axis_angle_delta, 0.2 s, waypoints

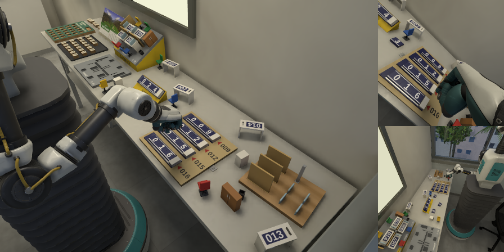R 356 -274 166, 4 1 -100, 99 15 4, 0, tips 21 44 81, 17 48 125, 6 44 74, -10 40 66, -22 39 60. Base. Camera 27 -802 754, 46 57 -68, 77 -64 -1

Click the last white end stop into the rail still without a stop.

position: -1.4 0.2 -0.3; rotation: -0.19 0.80 0.57 2.4; thumb: 0.0 0.0 0.0; index: 0.0 0.1 0.0; middle: 0.0 0.0 0.0; ring: 0.0 0.0 0.0; little: 0.0 0.0 0.0
base: 0.0 0.0 0.0
